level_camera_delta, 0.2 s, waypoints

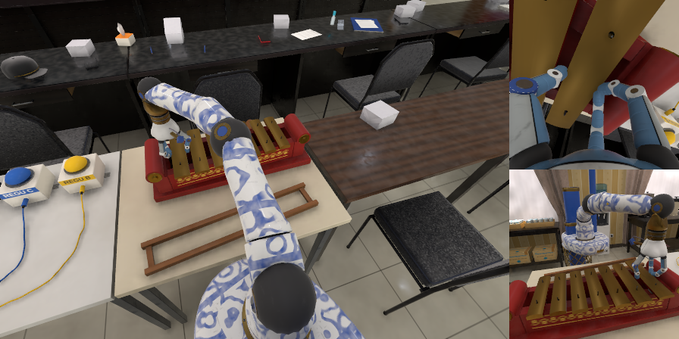R -303 615 625, -1 100 -1, -95 -1 -31, 35, tips 0 -51 146, 6 12 141, -5 12 141. Base. Camera 754, 0 75 66, 100 0 0

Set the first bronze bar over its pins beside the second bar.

R500504500501500499485t500537490i480480481m520480480 B500499500
